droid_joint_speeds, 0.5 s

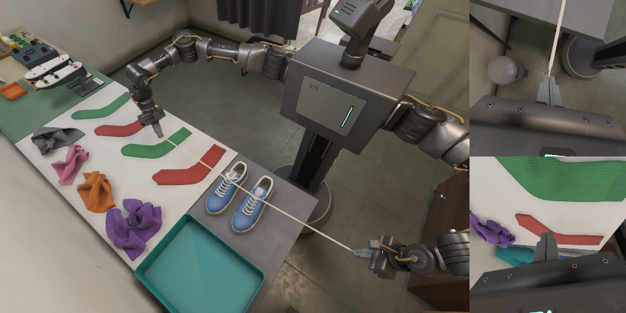R joints 104 69 -116 66 -68 36 -8, 510 -578 137, 19 43 -88, -96 -10 -26, 0. L joints 100 71 -106 122 -62 12 58, 417 343 128, 5 -41 -91, -99 -10 0, 0. Torso joints 718. Base. Camera 767 148 920, -41 -39 -83, -65 76 -4

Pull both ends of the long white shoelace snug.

[0.01, -0.03, -0.04, -0.12, -0.03, 0.06, -0.09, 1.00, 0.01, 0.05, 0.00, -0.03, -0.03, 0.03, -0.07, 1.00, 0.000, 0.000, 0.000, 0.000]
